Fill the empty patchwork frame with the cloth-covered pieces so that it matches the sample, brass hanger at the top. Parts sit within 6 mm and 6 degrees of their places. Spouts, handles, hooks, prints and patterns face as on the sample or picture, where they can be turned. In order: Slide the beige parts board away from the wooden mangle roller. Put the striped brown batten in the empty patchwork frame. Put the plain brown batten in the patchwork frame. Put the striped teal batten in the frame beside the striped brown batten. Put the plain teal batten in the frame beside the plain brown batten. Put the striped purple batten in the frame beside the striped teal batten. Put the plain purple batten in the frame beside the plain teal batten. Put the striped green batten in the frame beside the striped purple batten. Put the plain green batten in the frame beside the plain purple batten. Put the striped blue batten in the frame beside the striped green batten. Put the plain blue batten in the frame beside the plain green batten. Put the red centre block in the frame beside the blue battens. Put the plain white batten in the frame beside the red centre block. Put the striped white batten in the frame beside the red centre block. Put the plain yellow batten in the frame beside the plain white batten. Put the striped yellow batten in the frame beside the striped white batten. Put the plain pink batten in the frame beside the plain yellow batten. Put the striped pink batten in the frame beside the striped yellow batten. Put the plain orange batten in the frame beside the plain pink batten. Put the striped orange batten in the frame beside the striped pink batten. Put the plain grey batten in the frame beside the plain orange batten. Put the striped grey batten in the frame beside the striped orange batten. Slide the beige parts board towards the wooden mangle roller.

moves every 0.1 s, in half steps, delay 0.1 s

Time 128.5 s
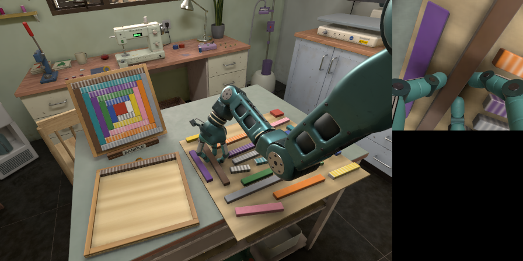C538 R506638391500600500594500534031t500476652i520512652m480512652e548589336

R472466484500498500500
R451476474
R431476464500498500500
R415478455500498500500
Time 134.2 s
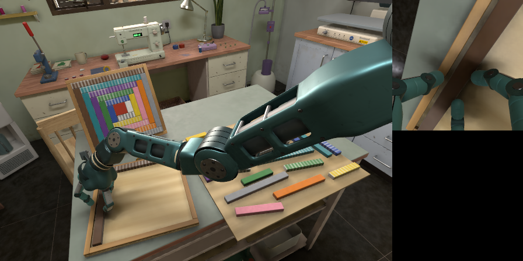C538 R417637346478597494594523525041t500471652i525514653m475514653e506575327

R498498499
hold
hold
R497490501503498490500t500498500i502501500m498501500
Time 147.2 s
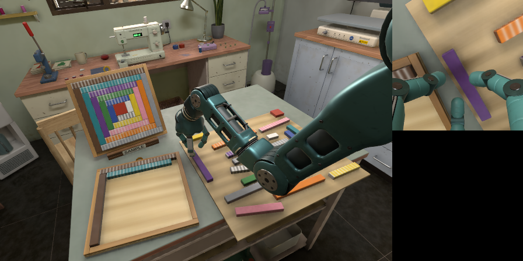C538 R492628393504600507581500441036t500474652i523513653m477513653e542593330

R620498521500532496500
R620500521500534496500
R620500521503534495500
R620500521503534495500
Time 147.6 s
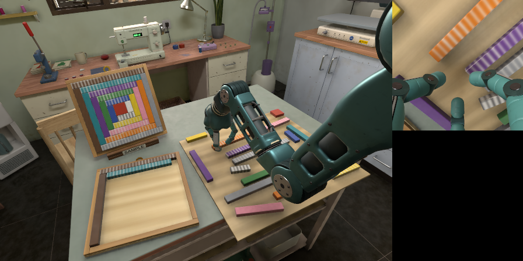C538 R517628397508600505566499425036t500474652i523513653m477513653e551596326

R618500520505534496500
R620500521505536496500
R618500520505536496500
R618500520505536496500
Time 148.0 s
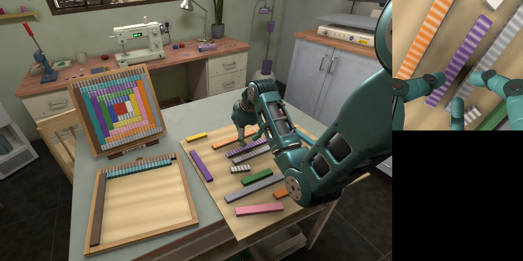C538 R544628402511599506542500409036t500474652i523513653m477513653e558598324

R620500521506534497500
R620502521506534497500
R620500521506534497500
R618500520506534497500
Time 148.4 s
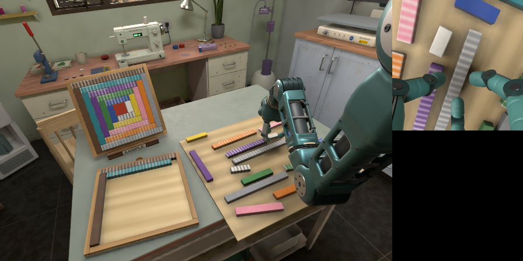C538 R566628406514599506522503403036t500474652i523513653m477513653e562598324

R618500520506532497500
R610500518506528497500
R598498518506524497500
R574500513506518497500
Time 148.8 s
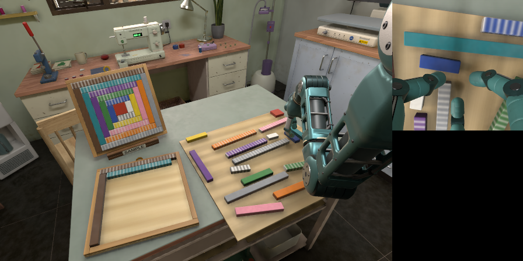C538 R590628410517598507500507400036t500474652i523513653m477513653e567596328

R551500509504512498500
R524500502
R508498502501502498500
R500500500
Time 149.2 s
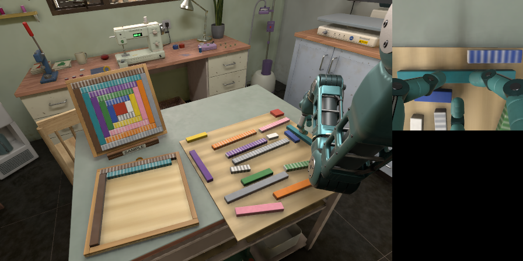C538 R601628412518598508490510401036t500474652i523513653m477513653e570595330

hold
R500504500
R498518503
R495534504500498500500
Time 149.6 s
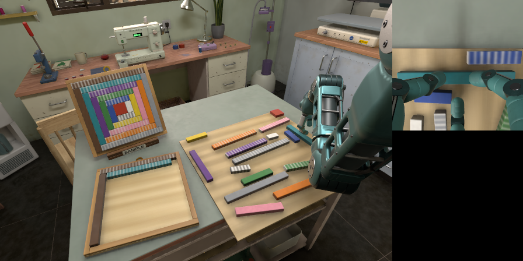C538 R601629412519598508490510401036t500474652i523513653m477513653e570595330

R496540502
R498534499
R500524500
R500514500
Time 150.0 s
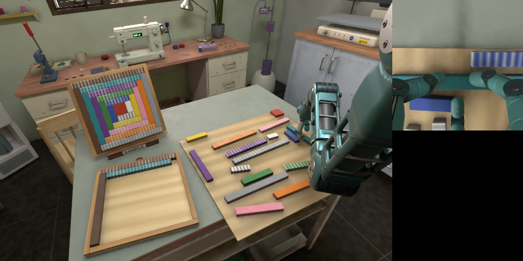C538 R601635412519598508491510401036t500474652i523513653m477513653e570596329

R500506500
R500502500
R502500501
R503500502
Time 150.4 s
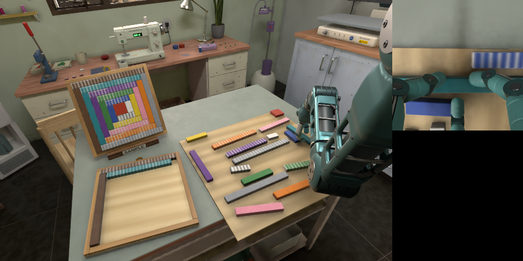C538 R601637412519598508491510401036t500474652i523513653m477513653e569596328

R505500503
R506500501
R508500502
R510500503
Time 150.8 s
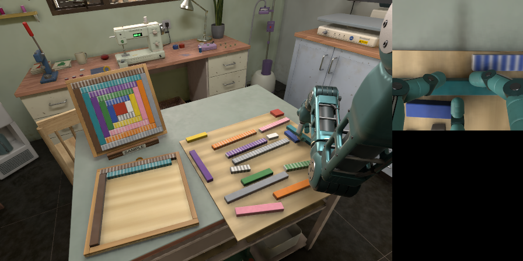C538 R602637413519598508491510401036t500474652i523513653m477513653e570596329

R509500505
R505498503
R503484502497500510500
R503466502491500520500
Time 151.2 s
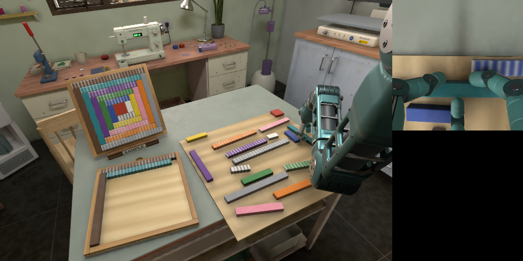C538 R603637413519598508491510401036t500474652i523513653m477513653e571595330

R505456503488500525500
R503460502488500525500
R500474500492500518500
hold
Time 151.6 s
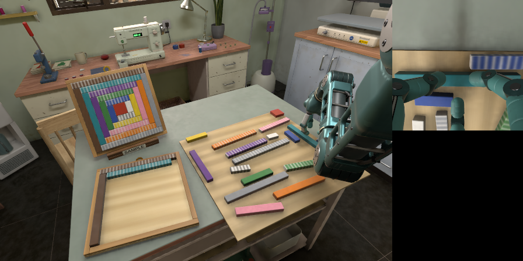C538 R604629414502600501490501400036t500474652i523513653m477513653e577591338

hold
R500500500
R501500503t500498500i502501500m498501500
R494500518
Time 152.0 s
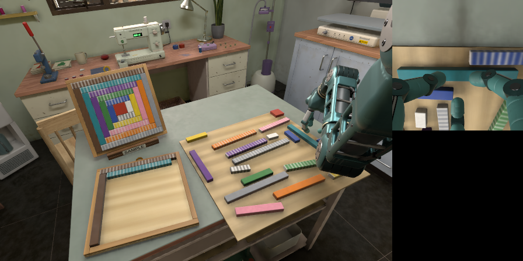C538 R603629413500600500490500400036t500474652i523513653m477513653e577591338

R487498530501502498500
R488498525
hold
hold
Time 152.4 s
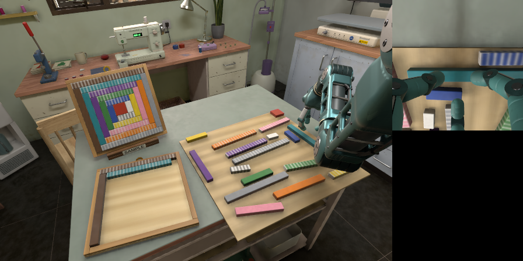C538 R602629418501600500489500401040t500472653i524514653m476514653e576590341

hold
R503522499
R504544500
R503556499499500502500
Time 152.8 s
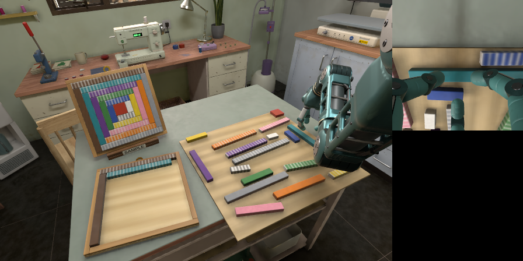C538 R602630418501600500489500401040t500472653i525514653m475514653e576590341

R502550501
R500536500
R500522500
R500510500
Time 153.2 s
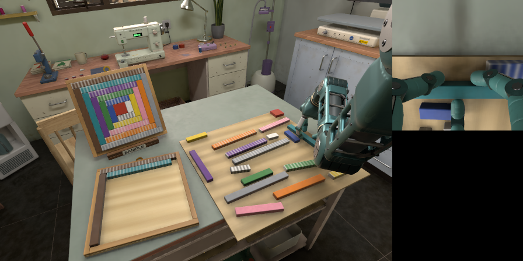C538 R602640418500600500489500401040t500472653i525514653m475514653e576591340

hold
hold
Rt500505500i495497500m505497500
hold
Rt500505500
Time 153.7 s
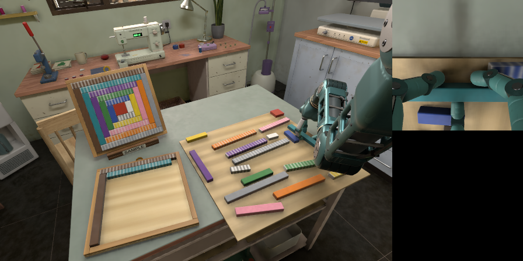C538 R602641418500600500489500401036t500474653i523513653m477513653e576591340

R500502500t500501499i499499499m502499499
Rt500504498i495497497m506497497
Rt500505498i493496497m507496497
hold
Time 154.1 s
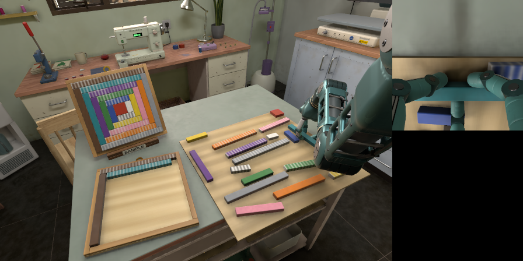C538 R602641418500600500489500401031t500476652i520512652m479512652e576591339

hold
Ri495497498
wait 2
R500472500
R497448501
R487444502503496499500
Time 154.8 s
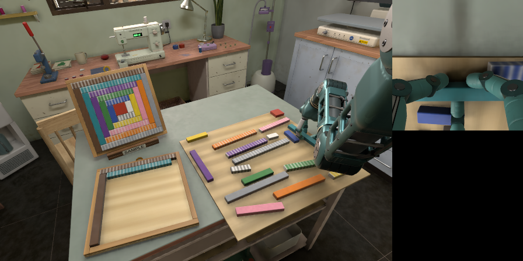C538 R602640418500600500489500401029t500478652i519511652m479512652e576591340

R475458499500488500500
R454458499500480500500
R437448501500472500500
R418442498500464500500
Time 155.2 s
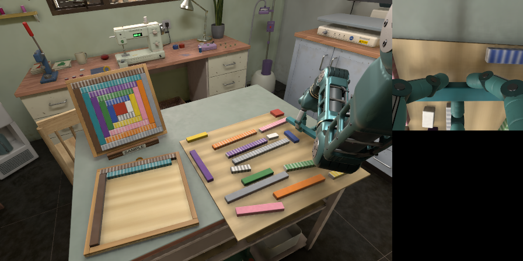C538 R596628418500600501499501400029t500478652i519511652m478512652e574591341

R407440497498458499500
R399442495497454501500
R396448493499452502500
R393456489499452502500
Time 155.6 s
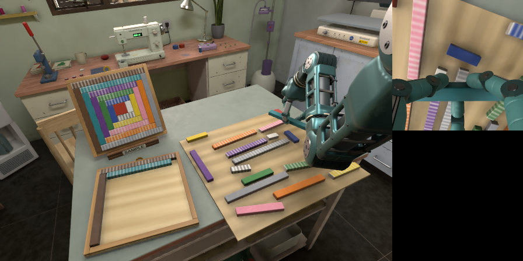C538 R577616417500600500529500404029t500478652i519511652m478512652e569590343

R391464485499450502500
R389470484499450502500
R388474481500448500500
R389478477500448500500
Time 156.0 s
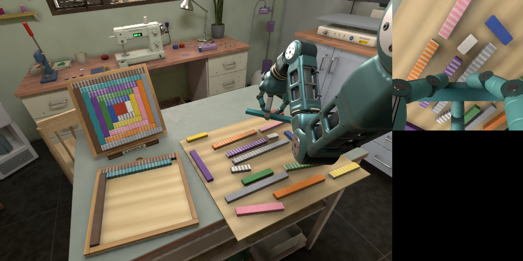C538 R557610415500600500556500417029t500478652i519511652m478512652e564589345

R388484474499448502500
R389486472499448502500
R389488468499448502500
R388492465499448502500
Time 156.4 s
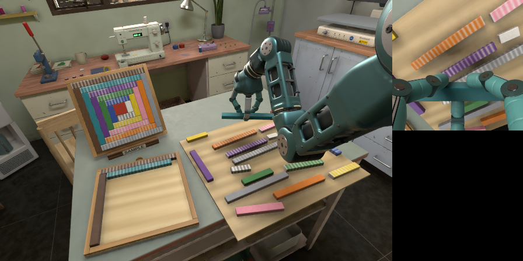C538 R531605409500600501585500448029t500478652i519511652m478512652e554588347

R390494462499448502500
R391494460500448500500
R392496458500448500500
R393498454499448502500
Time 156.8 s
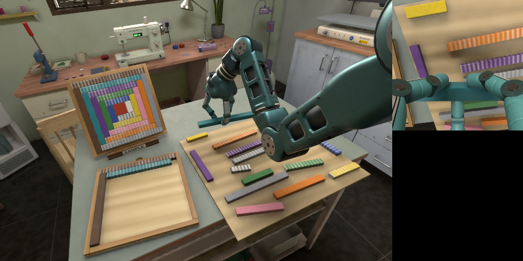C538 R512604402500600501597500478029t500478652i519511652m478512652e546586348

R395498453499448502500
R397498450500448500500
R397498447500450500500
R399498443499452502500
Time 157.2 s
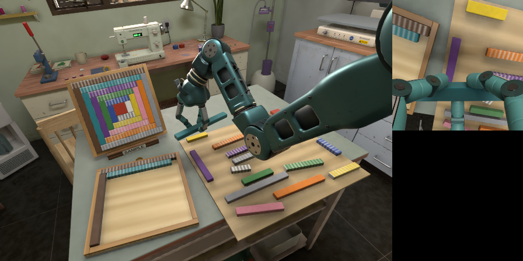C538 R490604392500600501599499515029t500478652i519511652m478512652e535583347

R400498442499452502500
R402498438499450502500
R403500436500450500500
R405500433500452500500
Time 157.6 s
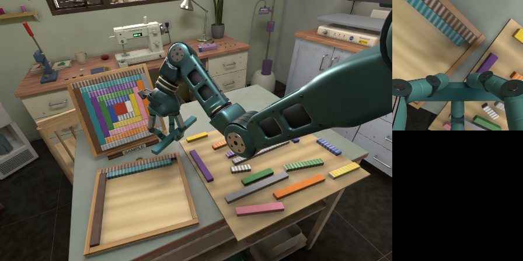C538 R469604380500600500588500548029t500478652i519511652m478512652e523578346

R407500432499454502500
R409498429499454502500
R411498427499454502500
R413498424500454500500
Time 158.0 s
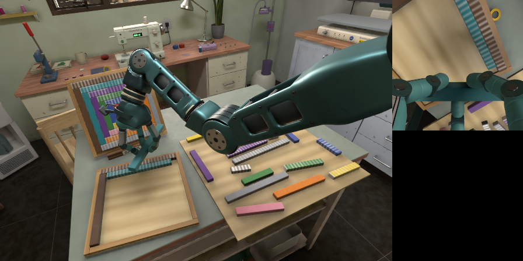C538 R450604366500600500567500574029t500478652i519511652m478512652e511571342

R415500423500456500500
R423500425500460500500
R434500434499464502500
R451498449499472502500
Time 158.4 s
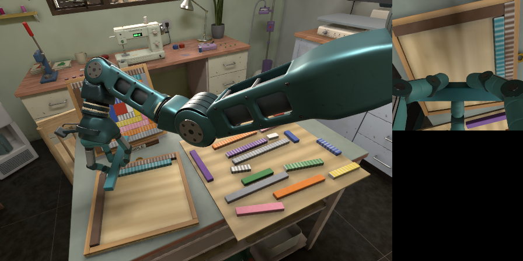C538 R433604351501600500541499591029t500478652i519511652m478512652e497560337

R467498465499480502500
R483498481
hold
hold
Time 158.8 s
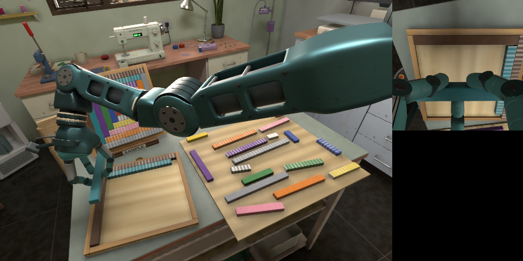C538 R425604342500600500527500596029t500478652i519511652m478512652e490551334

hold
R502502501
R500508500e501510498
R500522500e501524498
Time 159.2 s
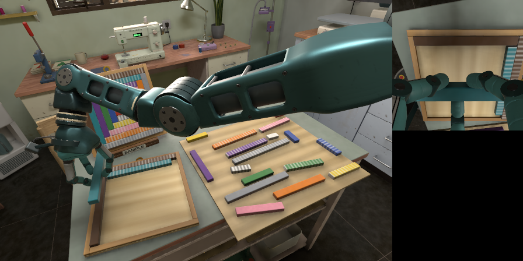C538 R425604343500600500527500596029t500478652i519511652m478512652e491551334

R500538500e500540500
R500550500e501548498
R500560500e501550498
R500556500e501548498
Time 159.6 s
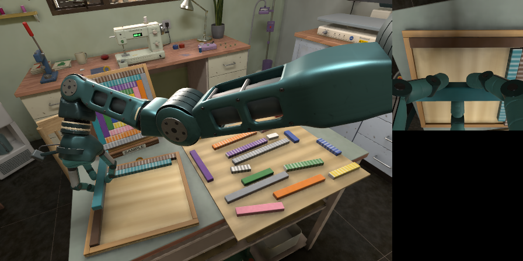C538 R425613342500600500527500596029t500478652i519511652m478512652e491561334

R500550500e500546500
R500542500e500546500
R500542500e500546500
R500542500e500546500
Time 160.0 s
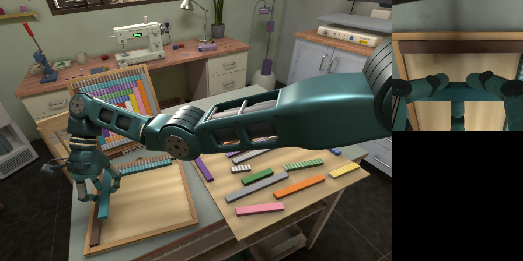C538 R425622342500600500527500596029t500478652i519511652m478512652e491568334

R500540500e500546500
R500526500e500540500
hold
R500500500
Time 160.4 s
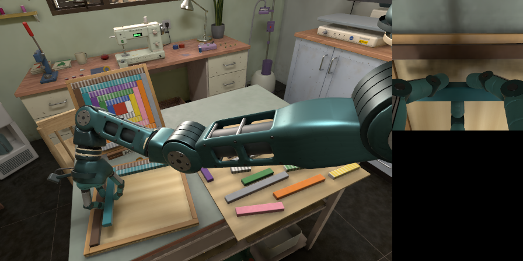C538 R425630342500600500527500596029t500478652i519511652m478512652e491577334

hold
R502502501
hold
R500506500
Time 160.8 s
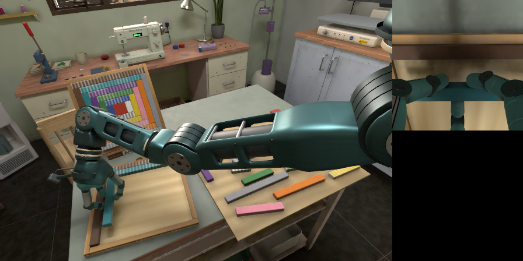C538 R425630343500600500527500596029t500478652i519511652m478512652e491577334

R500524500
R498540499
R500546500502500501500
R499538502
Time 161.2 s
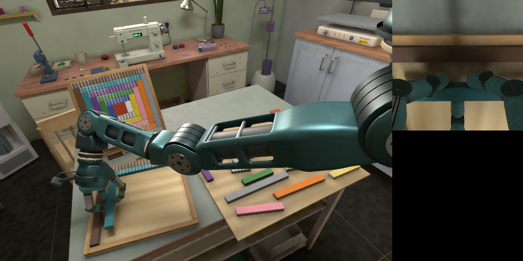C538 R425635342500600500527500596029t500478652i519511652m478512652e491578334

R500526500
R499512502
Rt500500499i498499499m504498498
Rt500496500i503502500m499501499
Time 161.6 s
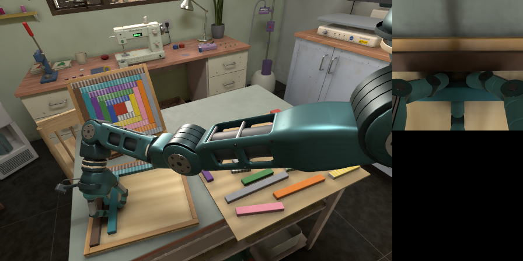C538 R425640343500600501527499596029t500478652i519511652m479512652e491578334

Rt500493501i506504501m496502500
Rt500493501i506504501m496502500
Rt500496501
R498498503498500503500i502501500
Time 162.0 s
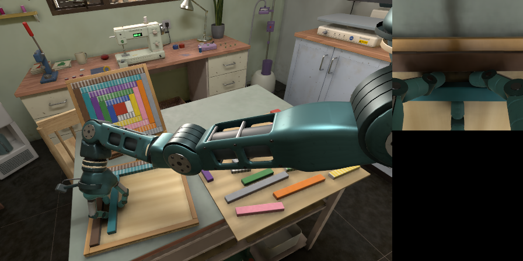C538 R425640343500600501527499596039t500472652i524514652m476514652e491578334

R496490519494500518500
R496482530493500528500
R498486524494500522500
R495492509497498510500
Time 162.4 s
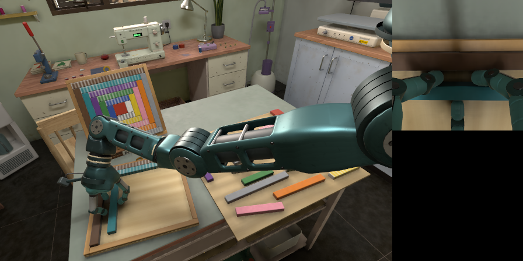C538 R424638346489599498527505596043t500470653i526515653m474515652e495583336

R490496497497500510500
R487496495495500516500
R484498495496500514500
R480498495
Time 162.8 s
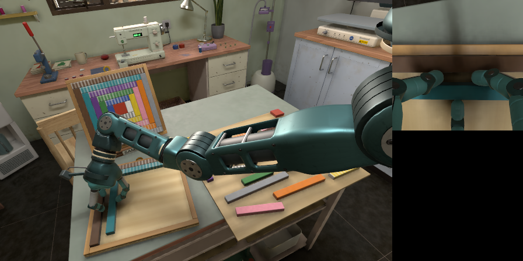C538 R422636346478597494525511596043t500470653i526515653m474515652e497586337

R480498495
R484500495
hold
hold
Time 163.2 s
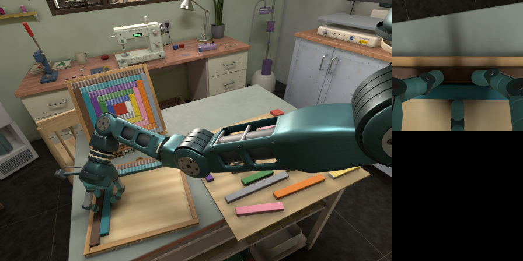C538 R418636346477597494525512596043t500470653i526515653m474515652e495583337

R500498500
hold
hold
R500492500e500490500
